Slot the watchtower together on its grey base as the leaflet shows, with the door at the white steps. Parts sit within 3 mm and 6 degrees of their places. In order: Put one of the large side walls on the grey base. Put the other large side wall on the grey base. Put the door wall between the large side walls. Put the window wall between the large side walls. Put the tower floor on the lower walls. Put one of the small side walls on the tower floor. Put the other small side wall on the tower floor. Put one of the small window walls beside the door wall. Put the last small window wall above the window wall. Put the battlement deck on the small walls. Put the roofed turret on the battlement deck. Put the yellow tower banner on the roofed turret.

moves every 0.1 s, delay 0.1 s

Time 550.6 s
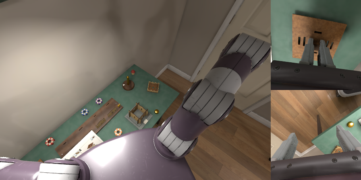C557 R595680345500600500406500466094e571562319 L353732253500600500418500558015e365606252

L520468533
L526472540
L529477543
L531482543
L533484543
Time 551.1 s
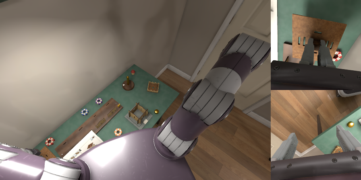C557 R595680344500600500406500466094e571562319 L365718272500600500419500558015e371591271

L535486544
L535487543501499499500
L536488541501498499500
L539489540501496499500
L541491538501490499500
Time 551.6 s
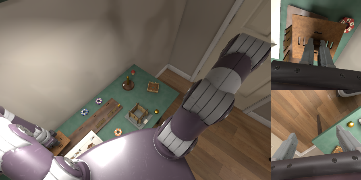C557 R595680344500600500406500466094e571562319 L384712295500600499417500555015e386585294

L542491536501485499500
L543492535501483499500
L544493534501483499500
L546493532501482499500
L547493530501482499500
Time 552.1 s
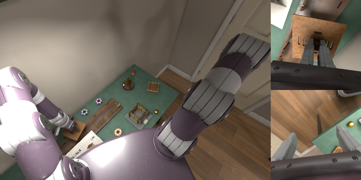C557 R595680344500600500406500466094e571562318 L407708313500600499404500528015e409581311

L548494528501483499500
L549495526501483499500
L549495525501482499500
L550494524500482499500
L551494522500483499500
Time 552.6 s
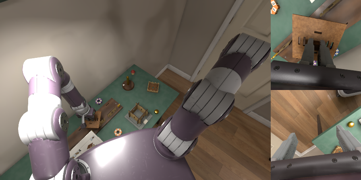C557 R595680344500600500406500466094e571562318 L433705327500600500400500496015e434579318

L553494522500483500500
L552495521500483500500
L554495518501482500500
L555496513501482499500
L556497512500482498500
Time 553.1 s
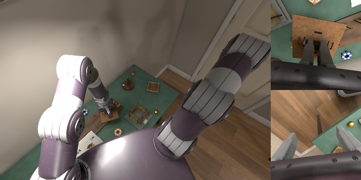C557 R595680344500600500406500466094e570562318 L460703337499600500407499465015e457579318

L556498511500482498500
L556499509500482499500
L557500507500482499500
L556502505500483499500
L551505503500484499500
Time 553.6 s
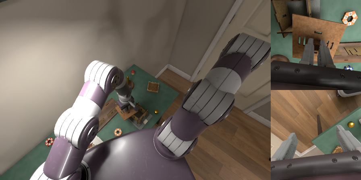C557 R594680344500600500406500466094e570562318 L489704342499600499423498437015e476584314

L545507502500486499500
L530510501500490499500
L516512500500493499500
L506508499
L502502499501499499500
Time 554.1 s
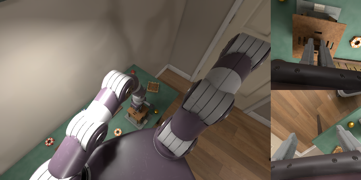C557 R594680344500600500406500466094e570562318 L503709343499600498434498425015e485592313

L500499499
hold
hold
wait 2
L498498498
hold
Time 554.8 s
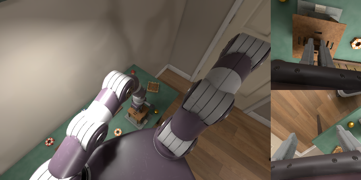C557 R594680344500600500406500466094e570562318 L503709343500600499434499425015e485592312

hold
hold
L500500499
L500502499
L499504499
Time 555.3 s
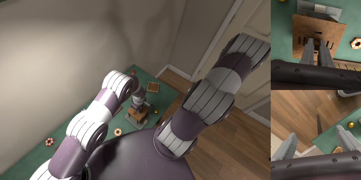C557 R594680344500600500406500466094e570562318 L503709343500600499434499425015e485592313

L499505499
L499505499
L499504498500500500500
L500503498
L500501499
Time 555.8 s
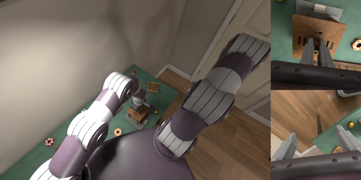C557 R594680344500600500406500466094e570562318 L503712343499600499434499425015e485595313

L499498499
L499498499
hold
hold
L499499499500500500510
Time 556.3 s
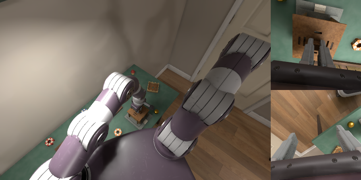C557 R594680344500600500406500466094e570562318 L503712343499600499434499425015e485594313

L499499499500500500503
hold
hold
hold
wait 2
L498487498500501500514
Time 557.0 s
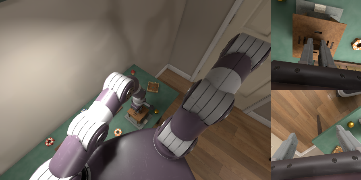C557 R594680344500600500406500466094e570562318 L503712343499600499434499425018e485595313

L495474497500504500500
L484467495501510500500
L473468491501516500500
L467469489500519500500
L464470489500519500500
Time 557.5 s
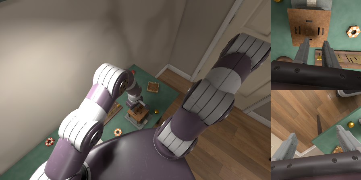C557 R594680344500600500406500466094e570562318 L493697340500600500420500440032e478578311

L463471489500518501500
L462471489500519501500
L463473489499519501500
L462473488499519501500
L461474488500519501500
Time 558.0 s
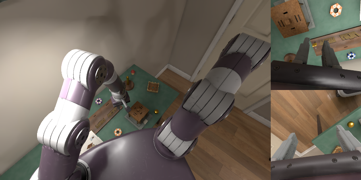C557 R594680344500600500406500466094e570562318 L474682335501600500404501470032e464562306

L461476488500519501500
L459481487499519501500
L457487487499519501500
L457499487500519501500
L460511488500518502500
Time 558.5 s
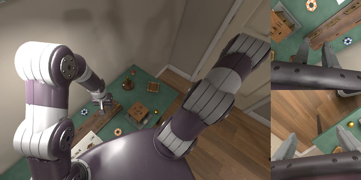C557 R595680344500600500406500466094e570562319 L453674329501600501400501505032e450553301

L466525490500518502500
L473535492500519501500
L481541493500519501500
L486543495500519501500
L490545496500519501500
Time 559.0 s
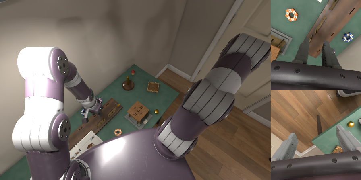C557 R595680344500600500406500466094e571562318 L441693325500600500408500539032e441567312

L493545496500519500500
L495541497501517500500
L497536499501515500500
L499527499501512501500
L499519499501508500500
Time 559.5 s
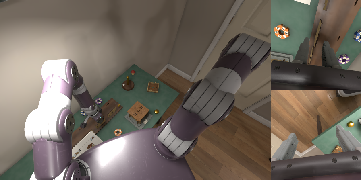C557 R595680344500600500406500466094e571562318 L439713325500600500423500564032e439586320

L499510498500504500500
hold
L500499499
L500499499501500500500
hold
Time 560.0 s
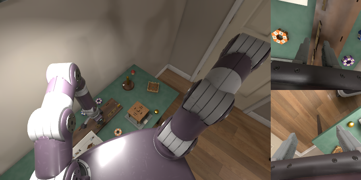C557 R595680344500600500406500466094e571562318 L439716325500600500425500567032e439589321

hold
L497505500500499500496
L494512501
L495521500
L498527499
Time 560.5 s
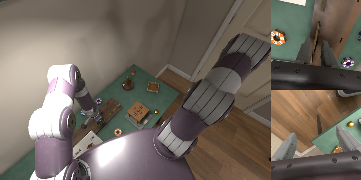C557 R595680344500600500406500466094e570562318 L437721325500600500425500566028e438594322

L500524498
L500517498
L499508499
L499502499
hold
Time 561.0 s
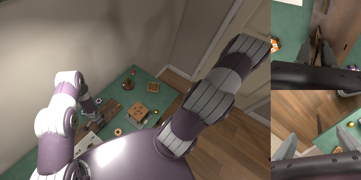C557 R595680344500600500406500466094e571562318 L437729325500600500425500566028e437602323

hold
L500499499500500500472
hold
hold
hold
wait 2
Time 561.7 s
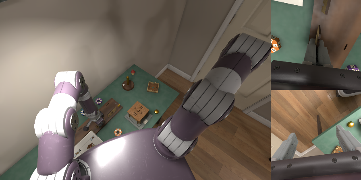C557 R595680344500600500406500466094e570562318 L437729325500600500425500566008e438602323

L499485499500498500500
L500470500500496500500
L502456500500490500500
L505448500500484500500
L509445501500482499500
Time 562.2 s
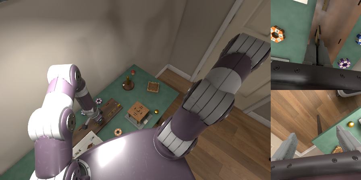C557 R595680344500600500406500466094e571562318 L438712325499600501416499555008e439586320

L514445503500481499500
L519447505499481499500
L524449508499481499500
L530453510499481500500
L536457510499481499500
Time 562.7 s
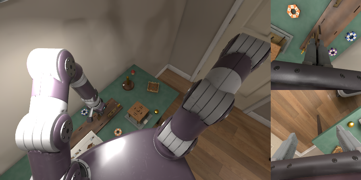C557 R595680344500600500406500466094e571562318 L450685329499600501403499523008e449561308

L540462511499481499500
L544466513500481499500
L547472514500482499500
L550477515500481499500
L552482515500481499500
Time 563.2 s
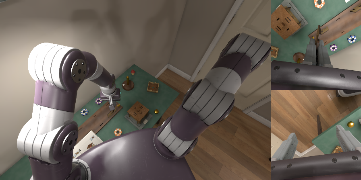C557 R595680344500600500406500466094e570562319 L473669337499600500401499488008e461554299

L553488516500481498500
L553499516500481498500
L550510515500481499500
L544525513500481499500
L537537510501481499500
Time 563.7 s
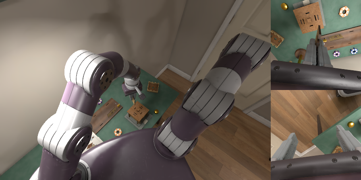C557 R594680344500600500406500466094e570562318 L499672346498600499411498455008e476565303

L526546507501481499500
L518551504501482499500
L510550502500483499500
L505544500501485499500
L502535499501488499500
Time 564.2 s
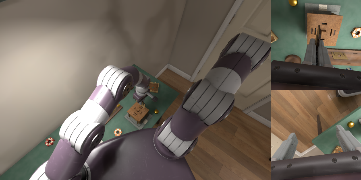C557 R594680344500600500406500466094e570562318 L507697348499600498430498429008e484586310

L501523499501493499500
L500511499
L500503498500499500500
L500500498
hold
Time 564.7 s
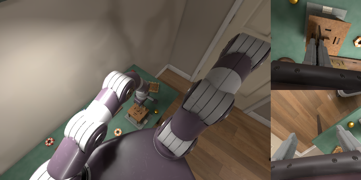C557 R594680344500600500406500466094e570562318 L508703348499600499434498424008e485592312

hold
L499501499501500499500
L499504498502500499500
L499505498
L499505498
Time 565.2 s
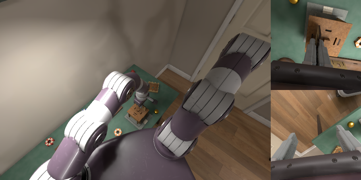C557 R594680344500600500406500466094e570562318 L508705348500600500434500424008e485592312

L499505499
L499503499
hold
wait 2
L499499499500500500510
L499499499500500500503
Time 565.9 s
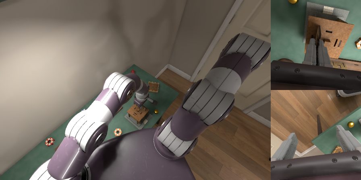C557 R594680344500600500406500466094e570562318 L508706348500600500434500425008e485593312

hold
hold
L500499498
hold
hold
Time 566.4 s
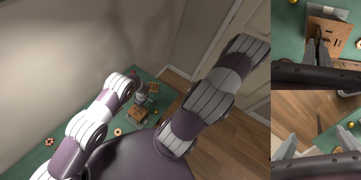C557 R594680344500600500406500466094e570562318 L508706348500600500434500424011e485593312

hold
hold
L499485499500500500517
L497471498500499500500
L486464496500494500500
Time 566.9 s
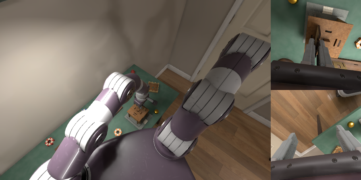C557 R594680344500600500406500466094e570562318 L508702348500600500435500424028e484588311

L472467493500489500500
L458479489500485500500
L448493486499482500500
L444501483499480500500
L444505481499480501500
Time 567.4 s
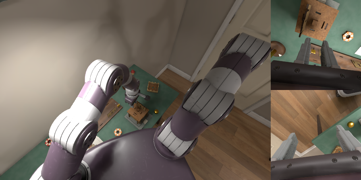C557 R594680344500600500406500466094e570562318 L489692344501600500455501411028e472574311

L445507479500480501500
L446508478500480501500
L447508475500481500500
L447509474500481500500
L448510473499480501500
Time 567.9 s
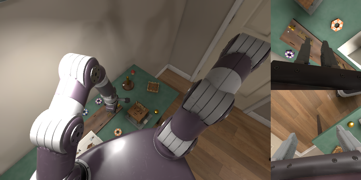C557 R594680344500600500406500466094e570562318 L461696332501600501489501401028e455572313

L449511471499480501500
L451511470500481500500
L452511468500481500500
L452512466500480500500
L453512465500480501500
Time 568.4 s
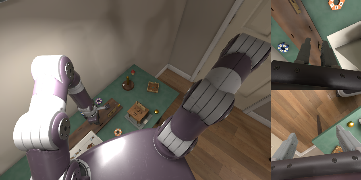C557 R595680344500600500406500466094e570562318 L435702317501600500525500403028e433575313

L455512463500480501500
L457512462500481501500
L458514460500480501500
L460515459500480501500
L464514461499482501500
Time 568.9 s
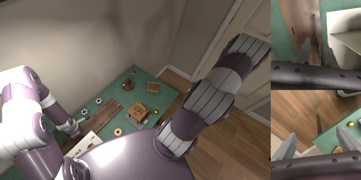C557 R595680344500600500406500466094e571562318 L413709298501600500558500418028e404583304

L469514465499484501500
L477513474499488502500
L486511483500492502500
L493506491500496501500
hold
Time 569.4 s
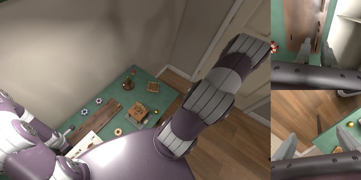C557 R595680345500600500406500466094e571562319 L401715285500600500574500433028e390590293

hold
L500500499
hold
hold
L502505499500499500500
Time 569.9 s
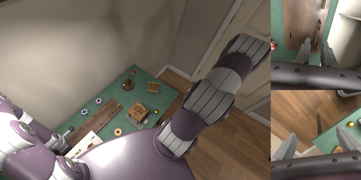C557 R595680344500600500406500466094e571562319 L401716284500600500574500433028e390590293

L505512499
L504521500500499500500
L502527499
L500525499
L500518499
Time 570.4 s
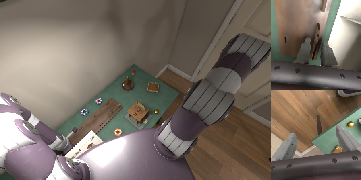C557 R595680344500600500406500466094e571562318 L402727284500600500575500434028e390602296

L500508499
hold
hold
L500499499500500500472
hold
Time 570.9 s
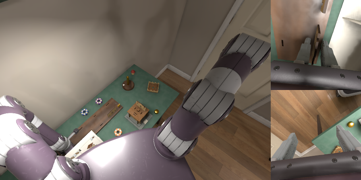C557 R595680344500600500406500466094e571562319 L403729284500600500575500434023e389604296

hold
hold
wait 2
L499486499500501500500
L500470500500504500500
L502455501500509500500
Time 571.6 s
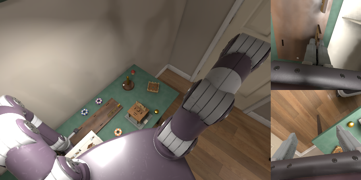C557 R595680344500600500406500466094e571562319 L402725284500600500574500433008e390598295

L504447503500514500500
L507444507500517500500
L513447513500518499500
L522459523499518499500
L530471531499517499500
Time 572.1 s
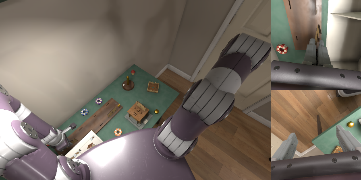C557 R595680345500600500406500466094e571562319 L406698289499600501554501416008e405570295

L537482537500517499500
L541490538500518499500
L544493537500518499500
L545493536501518499500
L546493533501517498500
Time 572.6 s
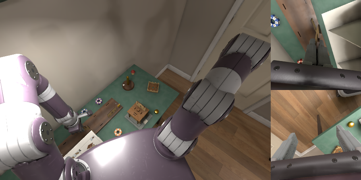C557 R595680344500600500406500466094e571562318 L427691308499600499525500403008e431564305

Re500500501 L547492532500517499500e543497499
L549491531500518499500
L551491529501518500500
L554493524500518499500
L554493521500518499500
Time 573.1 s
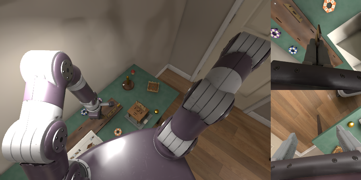C557 R595679344500600500406500466094e570561319 L452687325499600500493500400008e452563305

L554493519500517499500
L555493517500517499500
L556494515500518499500
L555496513500518498500
L553506509500518498500
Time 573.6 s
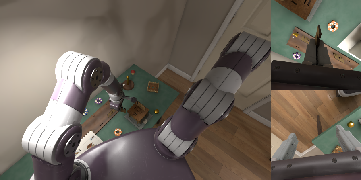C557 R594679344500600500406500466094e570561318 L480684335499600500462499408008e470566304

L547519507500517499500
L533532504500516499500
L519539501500515499500
L507534499500511499500
L502523499500506499500
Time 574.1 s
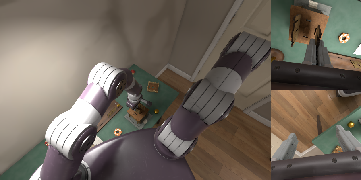C557 R594679344500600500406500466094e570561318 L498698338499600499437498422008e480581308

L500512498
L499504498500501500500
hold
hold
hold
